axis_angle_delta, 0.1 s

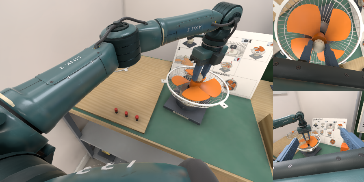R 336 -330 1255, 86 50 -7, 50 -86 8, 110. L 562 -41 1037, 0 -1 -100, 72 -69 0, 31. Base. Head 23 45. Camera 104 32 1344, 66 28 -70, 39 -92 0

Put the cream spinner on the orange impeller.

right position: 0.0 0.0 0.0
left position: 0.0 0.0 -0.2; rotation: 0.00 0.00 -1.00 25.2; gripper: 0.0
base: 0.0 0.0 0.0
head: -0.1 0.0
